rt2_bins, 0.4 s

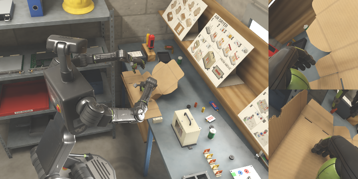R 573 62 867, 1 1 -100, 36 93 1, 75, tips 16 2 124, 21 90 126, 4 94 125, -12 95 122, -27 95 107. L 642 223 954, 21 -2 -98, -98 3 -21, 59, tips 15 -10 125, 21 -84 126, 4 -84 125, -12 -85 122, -27 -87 110. Base. Camera -280 -985 2121, 44 60 -67, 83 -56 4

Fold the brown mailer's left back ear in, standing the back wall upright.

0 128 128 128 128 128 128 50 128 128 128 128 128 128 128 128 128 128 128 128 128 128 128 183 130 105 120 130 130 98 128 128 128 128 128 128 128 128 128 128 128 128 128 128 128 128 128 128
